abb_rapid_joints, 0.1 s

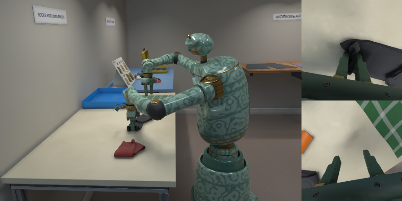R joints 132 58 -114 111 -109 102 -130, 494 -291 112, -1 0 -100, -53 -85 0, 50. L joints 92 34 -79 97 116 -110 99, 546 141 15, 0 -7 -100, 3 -100 7, 15. Torso joints 191. Base. Camera 290 1495 566, 10 -96 -27, -99 -10 -4
T_ROB_R: MoveAbsJ [132.2,57.8,-113.9,111.3,-108.8,101.8,-129.8], vmax, fine, tool0;
T_ROB_R: g_MoveTo 50.1;
T_ROB_L: MoveAbsJ [91.5,34.3,-79.3,97.1,116.3,-110.4,99.1], vmax, fine, tool0;
T_ROB_L: g_MoveTo 14.6;
Set_torso [191.5];
Set_base [0.0,0.0,0.0];

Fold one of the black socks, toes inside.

T_ROB_R: MoveAbsJ [132.2,57.7,-113.9,111.1,-108.7,101.9,-129.9], vmax, fine, tool0;
T_ROB_L: MoveAbsJ [90.9,33.3,-79.6,96.7,115.2,-109.7,99.4], vmax, fine, tool0;
T_ROB_L: g_MoveTo 7.6;
Set_base [0.0,-0.1,0.0];
